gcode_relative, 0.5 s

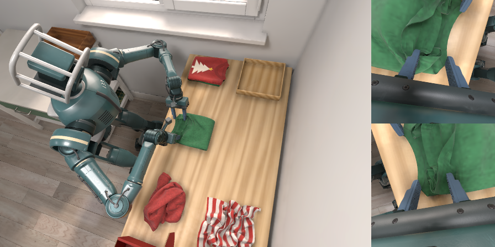R 401 -49 24, 20 40 -89, 96 -25 10, 50. L 420 61 26, 4 -45 -89, -98 14 -11, 50. Base. Camera 666 -439 1045, -18 41 -89, 98 13 -14

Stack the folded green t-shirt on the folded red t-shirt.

T1 G91 G1 X0.1 Y-0.1 Z-8.2
T2 G91 G1 X0.8 Y-0.4 Z-8.4
